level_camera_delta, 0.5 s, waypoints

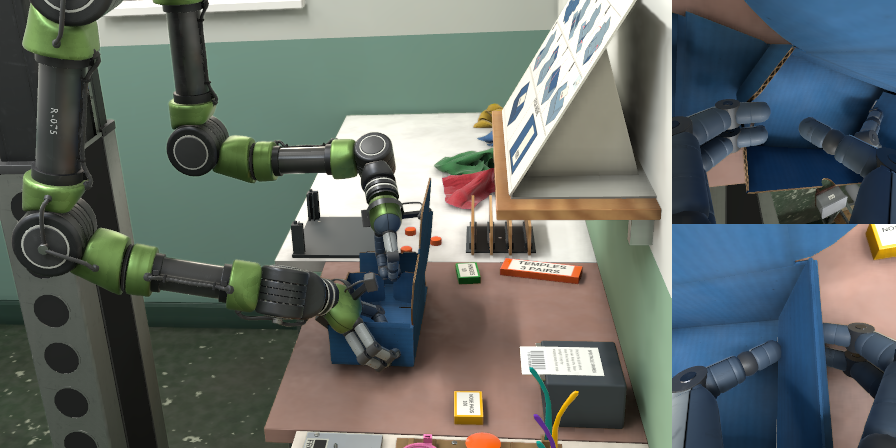R 47 748 1244, 72 69 -1, -11 10 -99, 28, tips 0 -10 129, 12 34 132, -12 35 133. L 55 712 1418, 5 94 -34, 6 -34 -94, 24, tips 0 21 130, 12 -19 130, -12 -20 131. Base. Camera 776, -3 39 92, 100 7 0

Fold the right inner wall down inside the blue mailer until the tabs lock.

R498512495499500519479t500501499i500490497m500486495 L493504484499498501502t500500500i500495504 B500500500
